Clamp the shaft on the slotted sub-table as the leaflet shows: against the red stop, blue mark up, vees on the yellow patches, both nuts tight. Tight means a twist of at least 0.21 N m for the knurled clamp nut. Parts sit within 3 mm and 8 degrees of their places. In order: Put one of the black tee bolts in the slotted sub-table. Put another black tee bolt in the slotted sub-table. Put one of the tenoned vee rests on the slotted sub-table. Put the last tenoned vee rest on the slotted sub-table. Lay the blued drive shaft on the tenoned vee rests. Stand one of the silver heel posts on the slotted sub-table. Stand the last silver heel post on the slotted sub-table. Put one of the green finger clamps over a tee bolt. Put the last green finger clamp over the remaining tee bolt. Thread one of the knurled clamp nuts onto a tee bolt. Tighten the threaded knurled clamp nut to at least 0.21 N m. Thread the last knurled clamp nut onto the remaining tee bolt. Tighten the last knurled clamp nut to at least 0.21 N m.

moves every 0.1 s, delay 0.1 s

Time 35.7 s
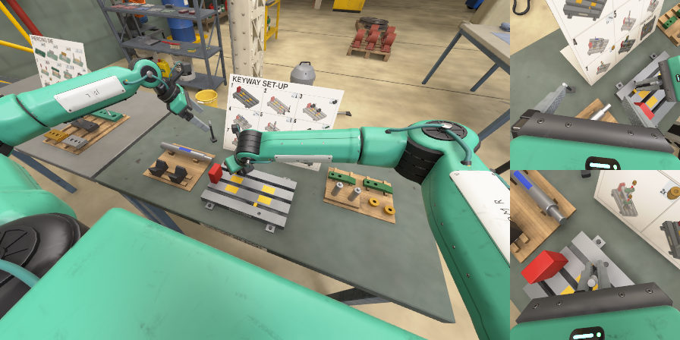C551 R482628359474589538583500556010e582558312 L452595392553583520536500407110e358554314

hold
hold
hold
hold
R502494497
R504487494
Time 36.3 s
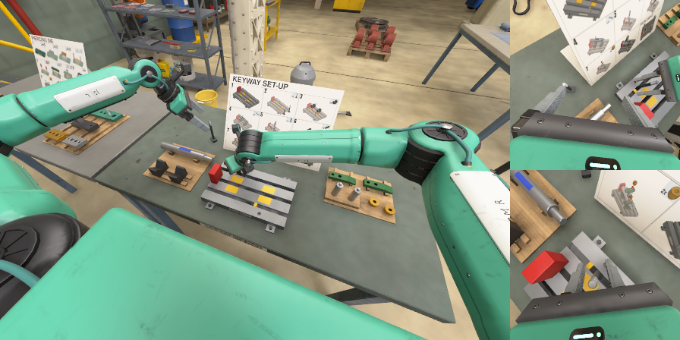C551 R482627359473589538583501556040e583557311 L452595392553583520536500407110e358554314

R507477489501502500500
R510469485500504500500
R514463484500506500500
R519462484500507499520e515474494
R527465485500508499500e521476491
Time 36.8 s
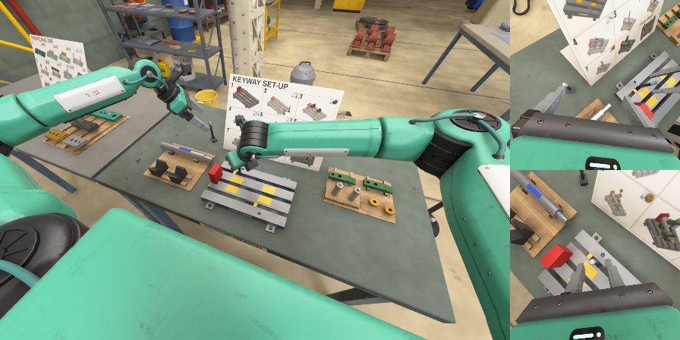C551 R486614354475588540586501551040e588550310 L452595392553582520536500407110e358554314

R535470487500509500500e529480487
R545478490500510500500e533485484
R550485493500510500500e537491481
R553491497500510500500e540495478
R555494498500510500500e538497476
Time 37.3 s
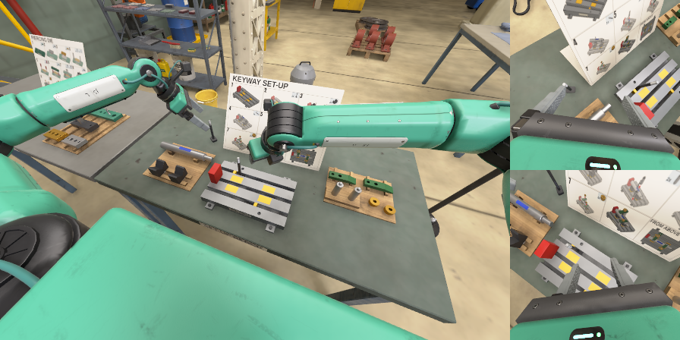C551 R509599348484588544594501534060e610539299 L452594392553582520536500407110e358554314

R556496498499510500500e537499474
R555497499499509500500e537501472
R555497499500509500500e533499471
R556497499500510499500
R555497498500510499500
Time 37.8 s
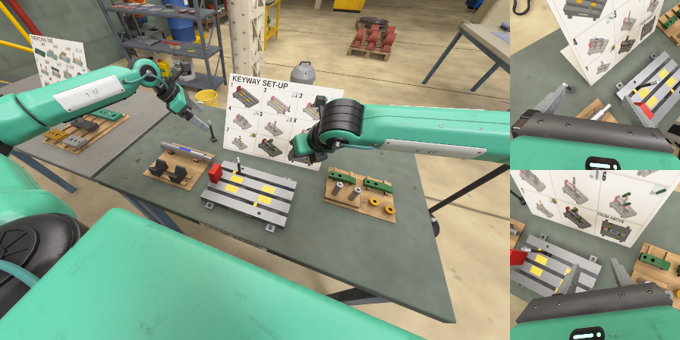C551 R537598348491588546598501518060e626538286 L452594392553582520536500407110e358554314

R555497498500510500500
R555497499500510500500
R555497499501510500500e523501467
R555497499501510500500e521500467
R555496498500510500500e519503468
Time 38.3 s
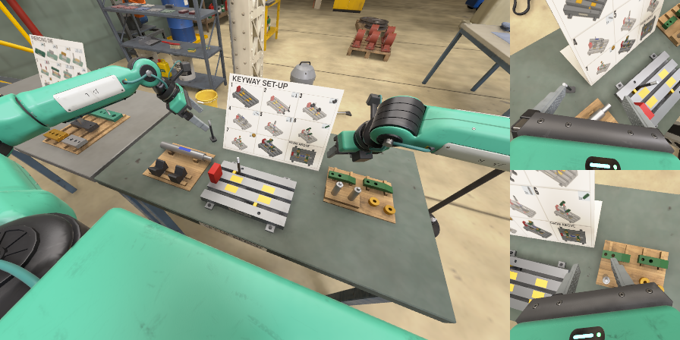C551 R570596348501588547600501497060e644539264 L451594392553583520536500407110e358554314

R556497498500510499500e516504470
R555498498500509499500e514503471
R553498498500509500500e512504473
R550498499500509500500e510503476
R542501499500508500500
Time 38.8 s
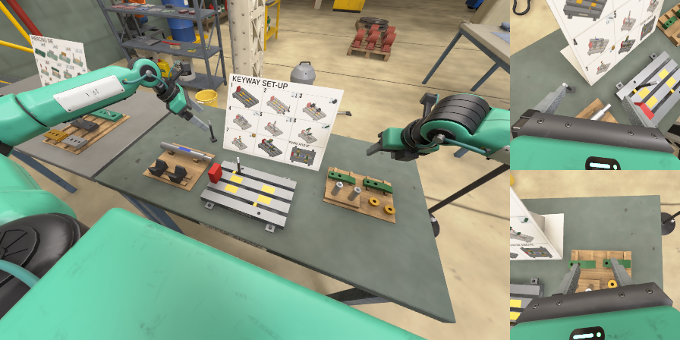C551 R597596348509588546598501481060e651541250 L451594392553582520536500407110e358554314

R533502499500506500500
R521503499500504499500
R510503498501503499500
hold
R501500499500500500500
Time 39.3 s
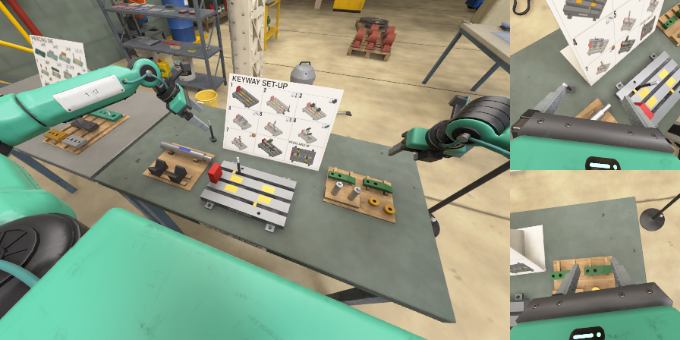C551 R613597348514588545596500471060e654543243 L451594392553583520536500407110e358554314

hold
hold
hold
hold
R499499498
hold
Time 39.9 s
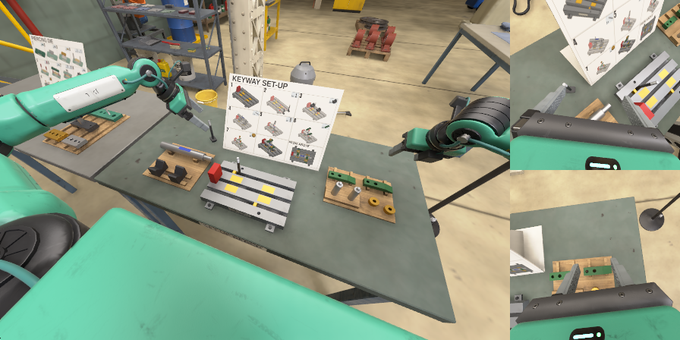C551 R613597348514588545596500471060e654543243 L451594392553583520536500407110e358554314

hold
hold
B496501500
B486505500
B473510500
B461515500
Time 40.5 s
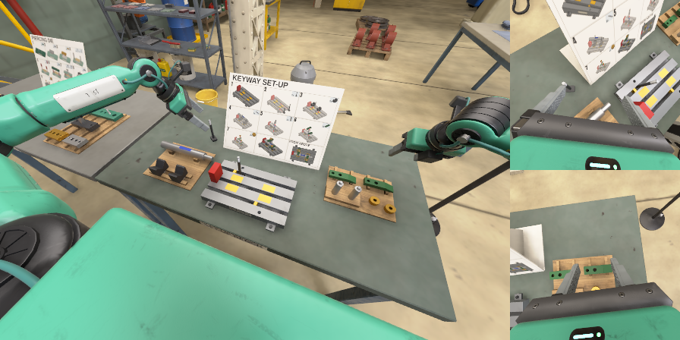C551 R612598347513588545596500471060e651543240 L451594391552583520536500407110e355554310

B452518500
B447520500
B447519500
B453517500
B462514500
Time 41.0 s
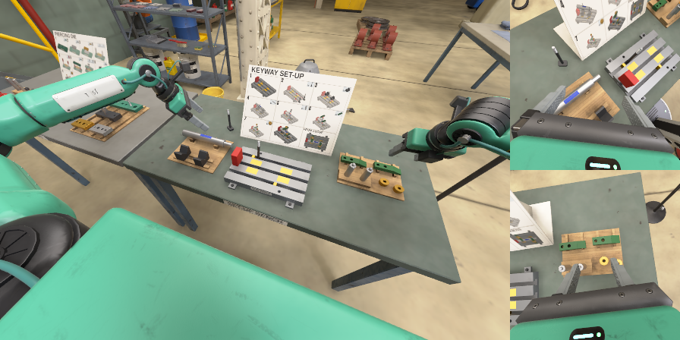C551 R613597348514588545596500471060e653543242 L451594392553582520536500407110e357554313

B473510500
B487505500
hold
hold
hold
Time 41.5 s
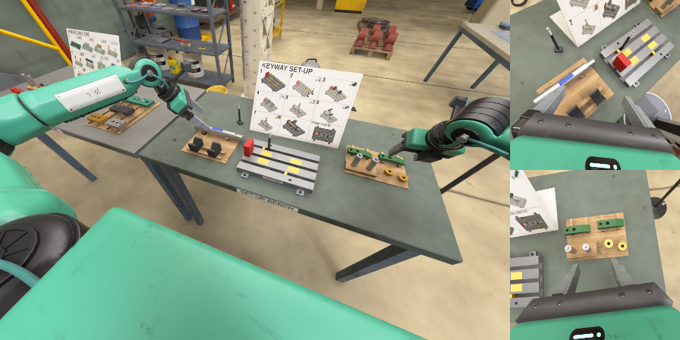C551 R613597348514588545596500471060e654543244 L452594392553583520536500407110e358554315

hold
hold
hold
hold
hold
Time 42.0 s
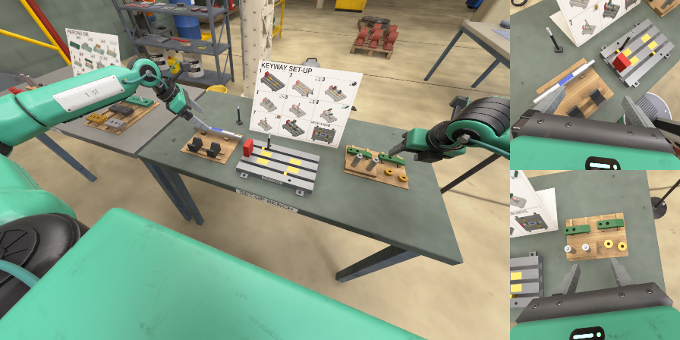C551 R613597348514588545596500471060e654543243 L451594392553582520536500407110e358554314

hold
L502500503500500500460
L504502509500500500460
L508505518500500500460
L511508528501500500473
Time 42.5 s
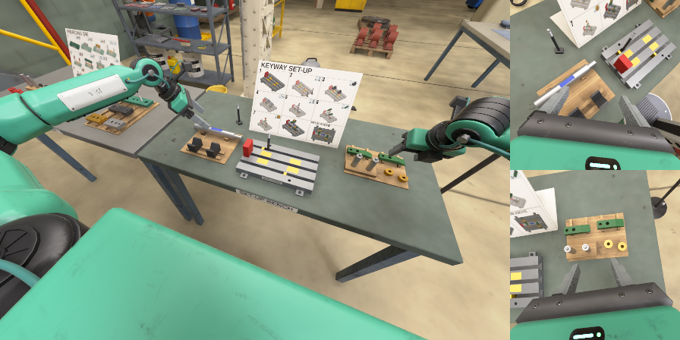C551 R613597348514588545596500471060e654543243 L453595395553583520536500407076e361555318

L514510536
L515512540
L516513542500499500500
L517512542
L516512541501499500500e534505529
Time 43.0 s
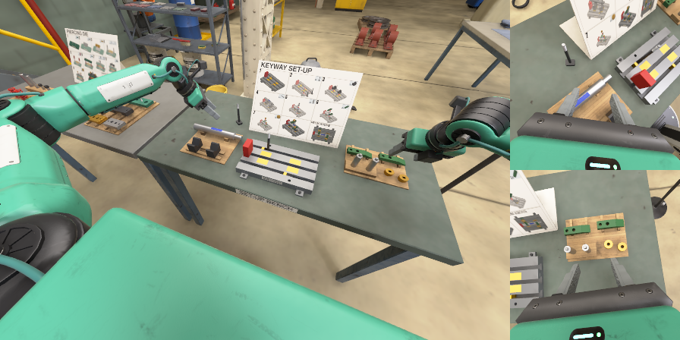C551 R613597347514588545596500471060e654543243 L460601414553582520536499407060e372558331

L515511539e534503526
L513509535
L512508531
L510506525
L508504519
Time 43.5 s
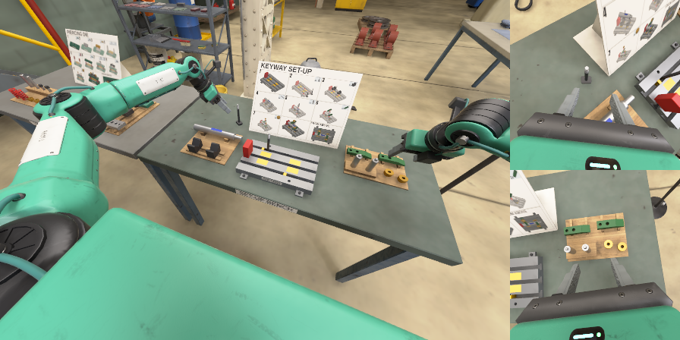C551 R613598347514588545596500471060e653543243 L467608435553582520536499407060e389561344

L505502512
L502500507
L500499502501499500500
hold
hold
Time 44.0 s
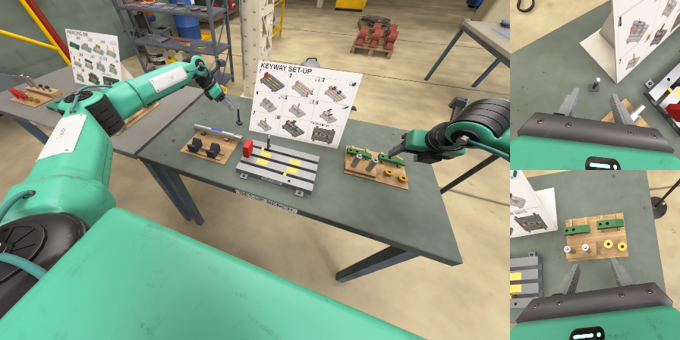C551 R613598347514588545596500471060e653543243 L470610442553582521537500407060e396562348

L500499499
hold
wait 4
L505506500500499500475
L511514501
L514518502500499500500
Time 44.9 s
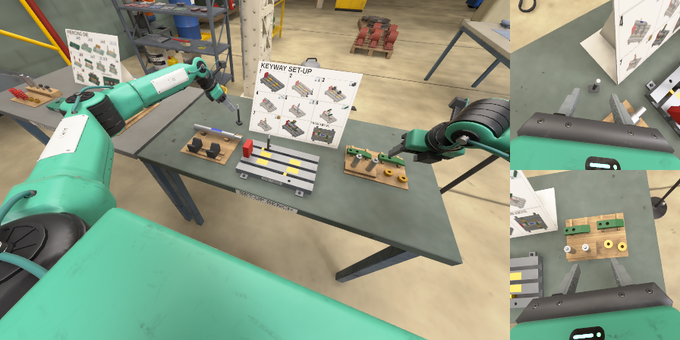C551 R613598347514588545596500471060e654543243 L472612442553582522538500407047e397563348

L513518503501498500500
L512517503
L511516503
L511516503
L510515503
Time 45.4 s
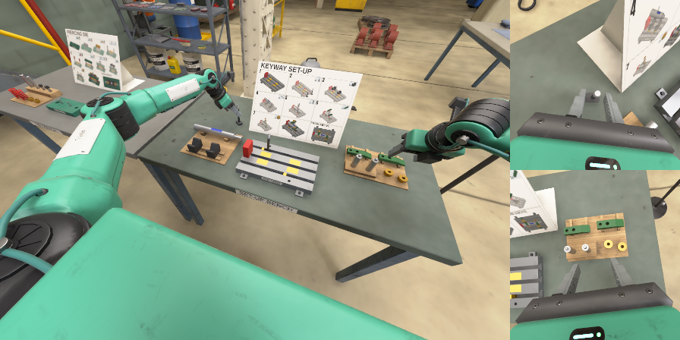C551 R613598347514588545596500471060e653543243 L479623445553582523539500408035e405568351

L507511502
L504506501
L502502500
hold
hold
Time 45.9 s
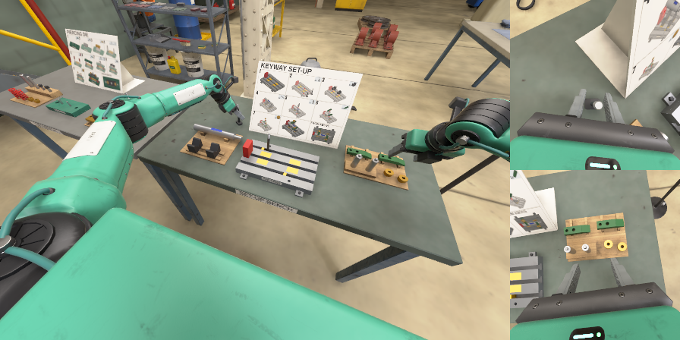C551 R613598347514588545596500471060e653543243 L481627446553582523539501408035e408570352

L500498499500500500465
hold
hold
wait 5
L499499498
hold
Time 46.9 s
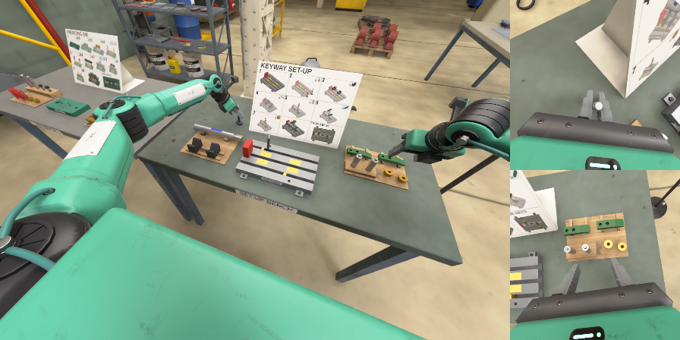C551 R613598347514588545596500471060e653543243 L481627446553582523539500408009e408570352

hold
hold
L500493499
L500485499
L500472499500499500500
L499462499500498500500
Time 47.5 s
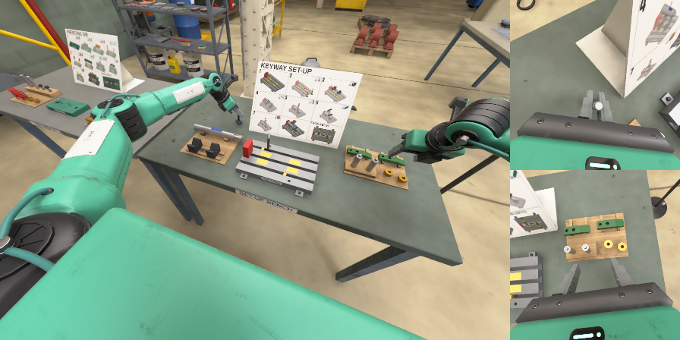C551 R613598347514588545596500471060e653543243 L481624446553582523539500408009e407569352

L499453499500497500500
L499449498500496500500
L499447496500495500500e495474499
L497447493500495500500
L493451485500495500500
